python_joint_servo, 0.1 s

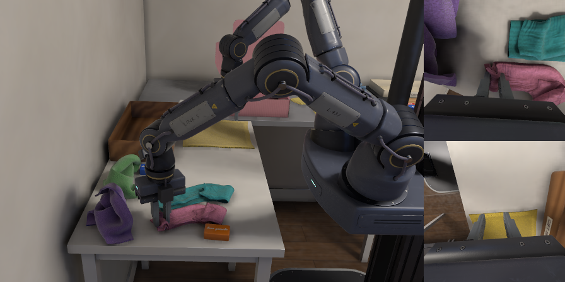R joints 11 21 18 115 -34 53 -61, 399 -212 910, 0 0 -100, 100 -1 0, 36. L joints 1 58 5 74 -30 53 -43, 582 179 786, 0 0 -100, -89 -45 0, 16. Torso joints 481. Base. Camera 489 971 1371, -3 -91 -42, -100 2 3
right.servo_j([0.188, 0.361, 0.315, 2.003, -0.590, 0.920, -1.058])
right.gripper.move(0.036)
left.servo_j([0.023, 1.014, 0.080, 1.286, -0.529, 0.919, -0.747])
left.gripper.move(0.016)
torso.move(0.481)
base.move(0.000, 0.000, 0.000)

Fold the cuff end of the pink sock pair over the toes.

right.servo_j([0.187, 0.361, 0.315, 2.002, -0.590, 0.921, -1.059])
left.servo_j([0.019, 1.013, 0.076, 1.304, -0.532, 0.904, -0.736])
left.gripper.move(0.008)
